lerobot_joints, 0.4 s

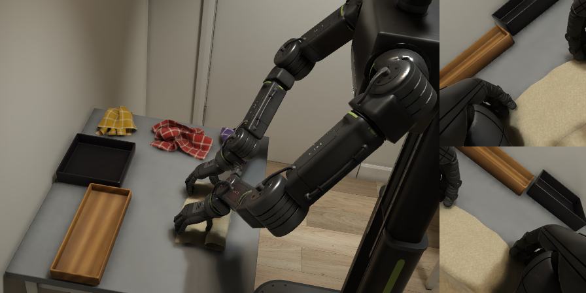R joints 35 21 -91 77 -1 -51 96, 432 -32 15, -4 12 -99, 100 0 -4, 59, tips 13 4 104, 18 75 105, 3 75 105, -11 76 102, -23 77 91. L joints 42 29 -103 82 0 -47 106, 433 95 15, -4 -12 -99, -100 -1 4, 57, tips 13 -5 105, 18 -75 105, 3 -74 105, -11 -75 102, -23 -76 92. Torso joints 913. Base. Camera 336 1093 1111, 5 -78 -63, -98 -15 11
{"right_j1.pos": 34.8, "right_j2.pos": 20.9, "right_j3.pos": -91.1, "right_j4.pos": 77.3, "right_j5.pos": -1.0, "right_j6.pos": -51.0, "right_j7.pos": 95.9, "right_grip.pos": 73, "right_thumb_x.pos": 12.6, "right_thumb_y.pos": 3.9, "right_thumb_z.pos": 104.5, "right_index_x.pos": 18.1, "right_index_y.pos": 75.3, "right_index_z.pos": 105.2, "right_middle_x.pos": 3.5, "right_middle_y.pos": 75.1, "right_middle_z.pos": 105.3, "right_ring_x.pos": -10.6, "right_ring_y.pos": 75.9, "right_ring_z.pos": 102.4, "right_little_x.pos": -23.3, "right_little_y.pos": 76.8, "right_little_z.pos": 91.1, "left_j1.pos": 42.4, "left_j2.pos": 29.2, "left_j3.pos": -102.8, "left_j4.pos": 81.9, "left_j5.pos": -0.1, "left_j6.pos": -47.1, "left_j7.pos": 105.7, "left_grip.pos": 71, "left_thumb_x.pos": 13.0, "left_thumb_y.pos": -4.7, "left_thumb_z.pos": 104.7, "left_index_x.pos": 18.0, "left_index_y.pos": -75.0, "left_index_z.pos": 105.2, "left_middle_x.pos": 3.4, "left_middle_y.pos": -74.2, "left_middle_z.pos": 105.2, "left_ring_x.pos": -10.8, "left_ring_y.pos": -75.3, "left_ring_z.pos": 102.3, "left_little_x.pos": -23.1, "left_little_y.pos": -75.5, "left_little_z.pos": 91.5, "t1.pos": 912.7, "forward.pos": 0.0, "left.pos": 0.0, "turn_left.pos": 0.0}

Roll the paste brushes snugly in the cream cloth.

{"right_j1.pos": 34.5, "right_j2.pos": 20.8, "right_j3.pos": -91.1, "right_j4.pos": 77.3, "right_j5.pos": -1.4, "right_j6.pos": -51.0, "right_j7.pos": 96.1, "right_grip.pos": 87, "right_thumb_x.pos": 13.6, "right_thumb_y.pos": -3.2, "right_thumb_z.pos": 103.8, "right_index_x.pos": 18.1, "right_index_y.pos": 76.6, "right_index_z.pos": 105.2, "right_middle_x.pos": 3.5, "right_middle_y.pos": 81.8, "right_middle_z.pos": 105.2, "right_ring_x.pos": -10.6, "right_ring_y.pos": 77.2, "right_ring_z.pos": 102.4, "right_little_x.pos": -23.0, "right_little_y.pos": 78.7, "right_little_z.pos": 90.5, "left_j1.pos": 42.0, "left_j2.pos": 29.1, "left_j3.pos": -102.8, "left_j4.pos": 82.0, "left_j5.pos": -0.5, "left_j6.pos": -47.2, "left_j7.pos": 106.0, "left_grip.pos": 92, "left_thumb_x.pos": 12.7, "left_thumb_y.pos": 6.3, "left_thumb_z.pos": 103.8, "left_index_x.pos": 18.0, "left_index_y.pos": -76.5, "left_index_z.pos": 105.2, "left_middle_x.pos": 3.4, "left_middle_y.pos": -83.7, "left_middle_z.pos": 105.1, "left_ring_x.pos": -10.8, "left_ring_y.pos": -76.9, "left_ring_z.pos": 102.3, "left_little_x.pos": -23.5, "left_little_y.pos": -78.3, "left_little_z.pos": 90.6, "t1.pos": 912.5, "forward.pos": 0.0, "left.pos": 0.0, "turn_left.pos": 0.0}
